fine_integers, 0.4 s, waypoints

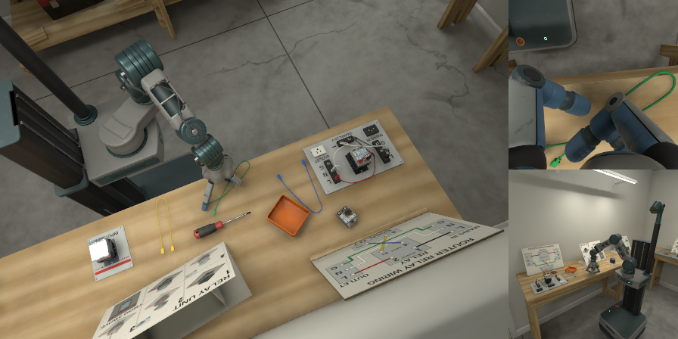R 333 -265 862, 4 3 -100, 63 -78 0, 15, tips 0 -17 128, -24 0 98, 0 17 127, -126 0 136. Base. Camera 346 -740 1996, 8 38 -92, 92 -38 -7
33279,-26536,86248,-29440,-10418,-754,1523,0,-1692,12766,-2377,0,9830,0,1731,12726,-12629,0,13563,0,0,0

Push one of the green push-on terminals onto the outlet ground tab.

32677,-23208,86269,-29411,-10412,-755,1498,0,-1699,12776,-2329,0,9880,0,1710,12710,-12620,0,13571,-10,0,0
